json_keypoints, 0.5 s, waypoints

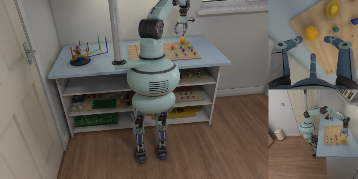R 547 -396 899, 0 1 -100, -51 86 1, 68, tips 0 -42 147, 36 21 147, -37 21 147. Base. Camera -1275 254 1536, 84 -9 -54, -14 -99 -5
{"arm": {"points": [547.3, -397.4, 1019.2, 569.3, -433.8, 898.7, 524.7, -358.0, 899.7], "thumb": [0.0, -41.9, 147.0], "index": [36.1, 21.1, 146.5], "middle": [-36.7, 20.6, 146.9]}, "base": [0.0, 0.0, 0.000]}

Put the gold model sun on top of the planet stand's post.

{"arm": {"points": [550.2, -412.4, 1006.7, 573.0, -449.7, 886.5, 527.8, -374.0, 886.8], "thumb": [0.0, -42.2, 147.1], "index": [36.0, 21.5, 146.4], "middle": [-36.8, 20.6, 146.8]}, "base": [-0.6, 0.0, 0.000]}
